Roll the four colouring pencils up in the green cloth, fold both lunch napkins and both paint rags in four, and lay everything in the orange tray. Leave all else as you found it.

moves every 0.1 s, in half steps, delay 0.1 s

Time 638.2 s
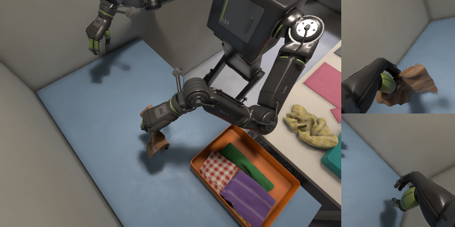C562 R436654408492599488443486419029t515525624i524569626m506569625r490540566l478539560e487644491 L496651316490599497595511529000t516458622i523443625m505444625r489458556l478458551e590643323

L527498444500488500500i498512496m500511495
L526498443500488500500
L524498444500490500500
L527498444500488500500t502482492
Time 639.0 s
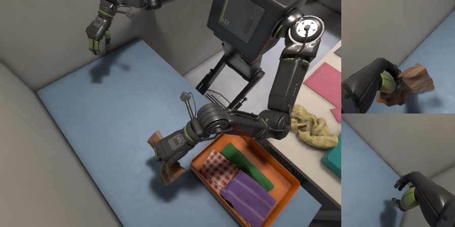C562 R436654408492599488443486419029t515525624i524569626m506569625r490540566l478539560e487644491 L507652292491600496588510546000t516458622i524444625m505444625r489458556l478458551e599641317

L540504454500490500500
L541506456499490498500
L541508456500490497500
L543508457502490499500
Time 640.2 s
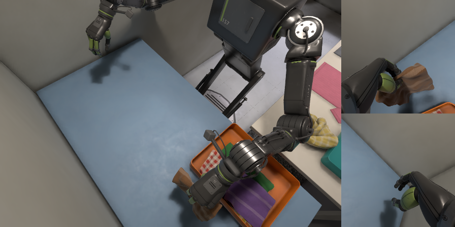C562 R437654408492599488443486419029t515525624i524569626m506569625r490540566l478539560e487644491 L532659265495600495576507565000t516458622i524444625m505444624r489458556l478458551e616640314

L526520513
L526516523t501481492e534506503
L529512526
L530510527498500501500
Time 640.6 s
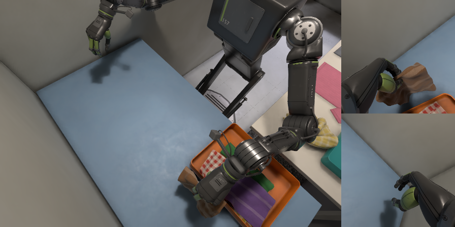C562 R437654408492599488443486419029t515525624i524569626m506569625r490540566l478539560e487644491 L537664268494600495576507565000t517458622i524444625m507445625r489458556l478458551e623643315

L530506527497500503500i497512495
L532504526497500503500
L532504526500500503500m498512494
L530506527500500503500
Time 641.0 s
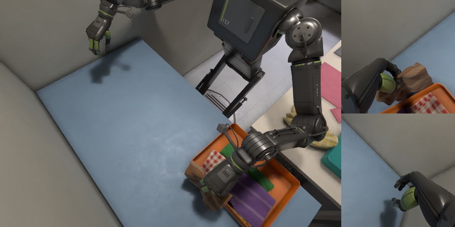C562 R437654408492599488443486419029t515525624i524569626m506569625r490540566l478539560e487644491 L544665273493599493576510565000t517458622i524444625m507444625r489458556l478458551e633644317

L529504526
L532504526498500501500
L532504526497500503500
L529504526
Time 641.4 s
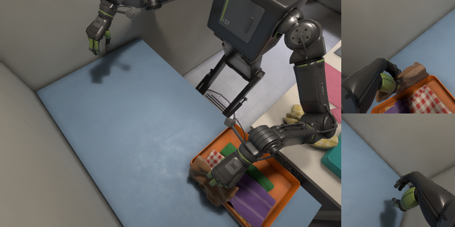C562 R437654408492599488443486419029t515525624i524569626m506569625r490540566l478539560e487644491 L550667279491599492575512565000t516458622i524444625m505445625r489458556l478458551e642644319

L525502521498500501500
L518502516
hold
L503498503
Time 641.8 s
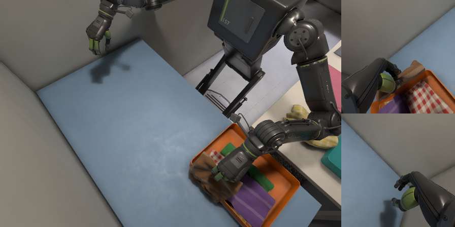C562 R437654408492599488443486419029t515525624i524569626m506569625r490540566l478539560e487644491 L555668283490599491575514565000t516458622i524444625m505445625r489458556l478458551e649643322

hold
hold
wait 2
L507502505
L513506510500500503500
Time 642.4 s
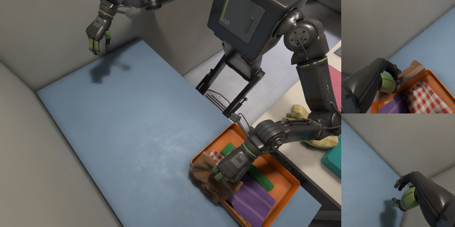C562 R437654408492599488443486419029t515525624i524569626m506569625r490540566l478539560e487644491 L555668283490599491575514565000t516458622i524444625m505445625r489458556l478458551e650643322

L521512514498500504500
L525516518
L526516520497500503500
L526516520m501511494
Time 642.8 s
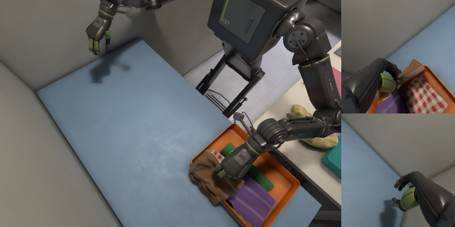C562 R437654408492599488443486419029t515525624i524569626m506569625r490540566l478539560e487644491 L559671286488599490575516564000t516458622i524444625m505445625r489458556l478458551e655643324

L526516520497500503500
L526516520497500503500
L528518521497500503500
L526518520
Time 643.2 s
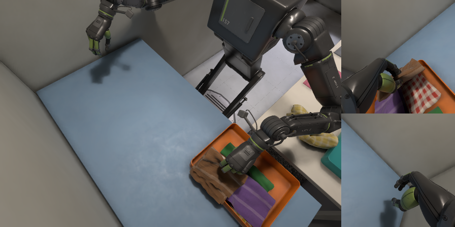C562 R437654408492599488443486419029t515525624i524569626m506569625r490540566l478539560e487644491 L565675290486598487575519564000t516458622i524444625m507445625r489458556l478458551e663641328

L525518518500500503500
L522520518500500503500
L524522519498500501500
L522522518
